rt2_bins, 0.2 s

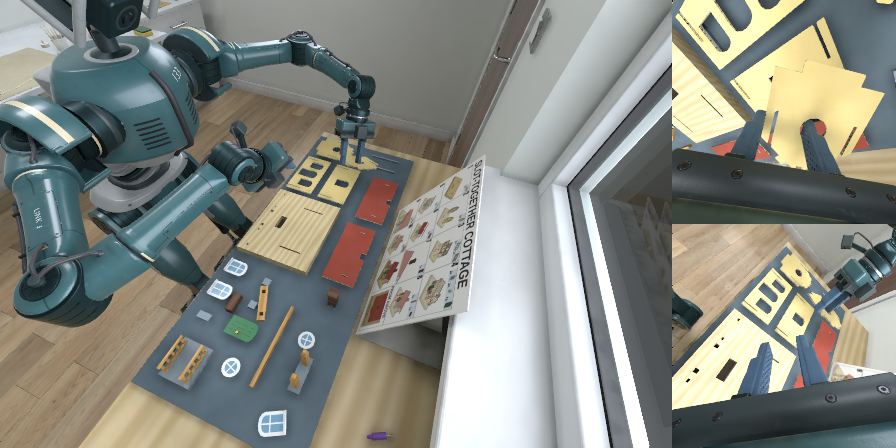R 405 24 205, 3 77 -64, 57 51 65, 29. L 502 254 104, 6 -36 -93, 71 67 -21, 43. Base. Camera 707 -468 679, -20 62 -76, 93 37 5

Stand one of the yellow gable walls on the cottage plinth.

0 128 128 128 128 128 128 187 107 100 139 104 124 78 177 128 128 128
